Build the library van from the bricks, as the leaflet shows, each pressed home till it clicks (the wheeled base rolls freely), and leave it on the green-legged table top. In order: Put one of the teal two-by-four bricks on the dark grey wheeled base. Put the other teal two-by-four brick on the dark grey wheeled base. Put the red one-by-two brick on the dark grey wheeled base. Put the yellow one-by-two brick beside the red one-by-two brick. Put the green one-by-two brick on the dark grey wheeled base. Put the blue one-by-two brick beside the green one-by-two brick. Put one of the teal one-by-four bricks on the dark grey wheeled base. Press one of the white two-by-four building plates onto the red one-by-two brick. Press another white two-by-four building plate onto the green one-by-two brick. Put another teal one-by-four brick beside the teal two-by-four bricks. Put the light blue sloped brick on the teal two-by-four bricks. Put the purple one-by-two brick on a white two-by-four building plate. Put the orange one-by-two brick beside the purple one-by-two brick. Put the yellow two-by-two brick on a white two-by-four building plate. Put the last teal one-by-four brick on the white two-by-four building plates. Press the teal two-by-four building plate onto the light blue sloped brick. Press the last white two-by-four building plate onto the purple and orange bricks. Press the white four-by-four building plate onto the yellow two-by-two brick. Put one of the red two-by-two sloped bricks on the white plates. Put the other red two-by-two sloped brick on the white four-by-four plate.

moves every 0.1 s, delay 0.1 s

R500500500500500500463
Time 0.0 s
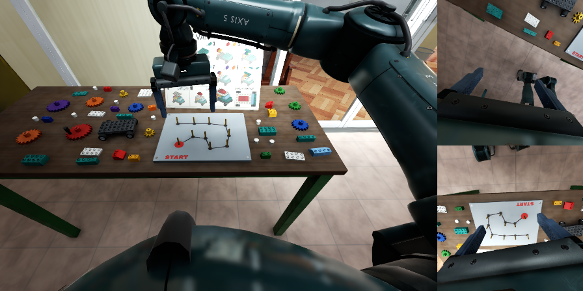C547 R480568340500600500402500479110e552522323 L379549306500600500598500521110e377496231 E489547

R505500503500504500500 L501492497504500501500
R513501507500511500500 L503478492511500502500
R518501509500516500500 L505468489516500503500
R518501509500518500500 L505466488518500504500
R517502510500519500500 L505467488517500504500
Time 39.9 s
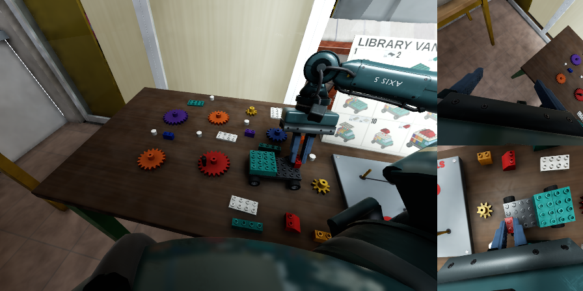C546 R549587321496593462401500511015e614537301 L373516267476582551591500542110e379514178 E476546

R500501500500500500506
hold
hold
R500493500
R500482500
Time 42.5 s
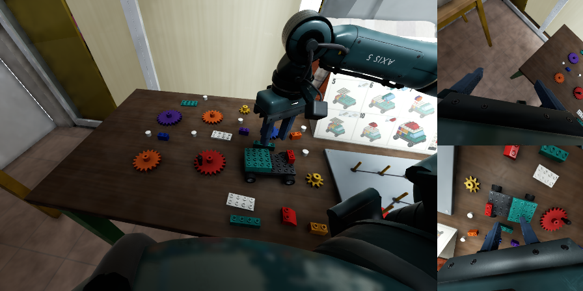C546 R531574325500600500409500458041e605532310 L373516267476582551591500542110e377514180 E476546

B497527434
B497529429
B497530425
B497531424
B497530426
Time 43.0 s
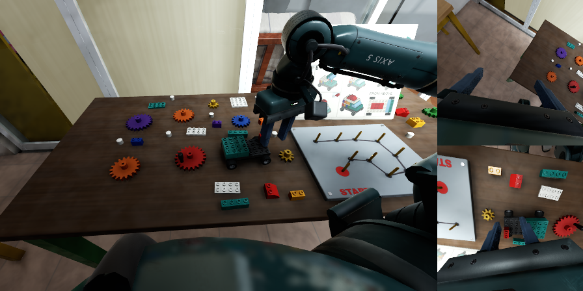C546 R531574325500600500409500458041e605532309 L373516267476583551591500542110e376514181 E476546

B497528430
B497526436
B497523444
B498519454
B498514465
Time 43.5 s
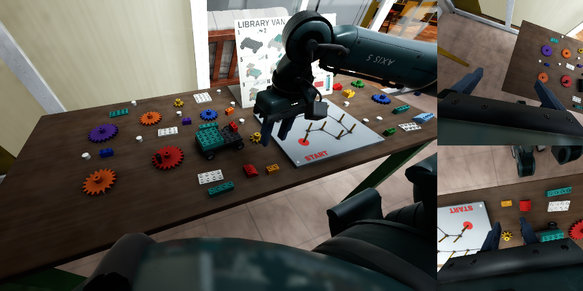C546 R531574326500600500409500458041e605532311 L373516267476583551591500542110e378514179 E476546

B499509477
hold
hold
hold
hold
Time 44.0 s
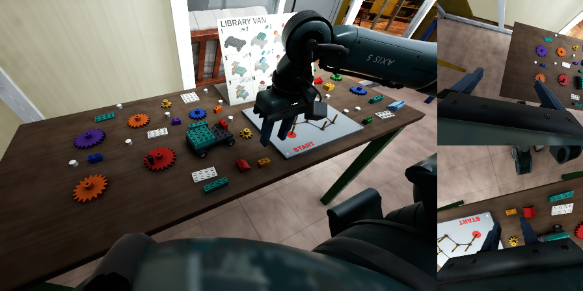C546 R531574325500600500409500458041e604532313 L373516267476583551591500542110e379514178 E476546

hold
R500509500
R499518500
R499523500
R500524500
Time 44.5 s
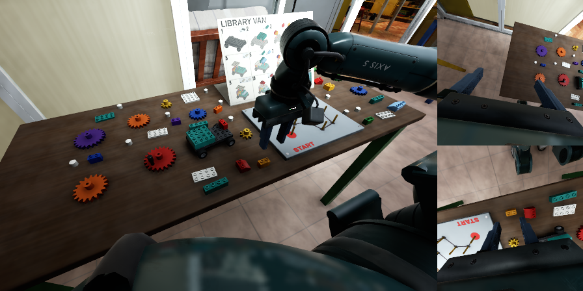C546 R531579325500600499409500458041e605534313 L373516267476582551591500542110e379514178 E476546

R501520500
R500515500
R499509500
R500505500
R500502500
